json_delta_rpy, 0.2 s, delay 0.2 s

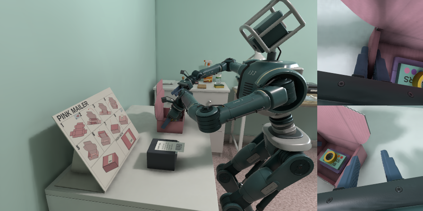R 512 -248 145, 68 50 -53, 57 -82 -5, 40. L 538 60 40, 54 0 -84, 0 -100 0, 9. Base. Camera 379 1068 483, 17 -94 -30, -98 -18 -1

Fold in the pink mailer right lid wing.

{"right": {"position": {"x": 21.1, "y": -17.1, "z": 7.5}, "rotation": {"roll": 0.8, "pitch": -2.4, "yaw": 4.3}}, "left": {"grip": 0.00}}
